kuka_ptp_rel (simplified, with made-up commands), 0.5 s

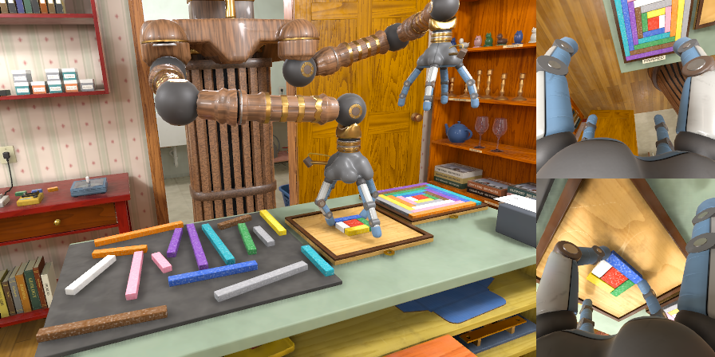R joints 8 83 -95 90 82 -85 -10, 626 142 33, 0 0 -100, -4 100 0, 78, tips 0 -49 179, 135 0 167, 0 48 179, -127 0 171. L joints 97 103 -76 118 108 -96 148, 465 553 297, 0 0 -100, 57 -82 0, 195, tips 0 110 179, 110 0 179, 0 -110 179, -110 0 179. Torso joints 319. Camera 1461 -349 418, -91 30 -27, 32 95 -4

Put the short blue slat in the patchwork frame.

R: PTP_REL {A1 0.02, A2 0.03, A3 0.13, A4 0.11, A5 0.03, A6 -0.14, A7 0.07}
R: GRIP(84.3)
R: SET_thumb({thumb_x 0.0, thumb_y -7.5, thumb_z 1.7})
R: SET_middle({middle_x 0.0, middle_y 9.7, middle_z 1.5})
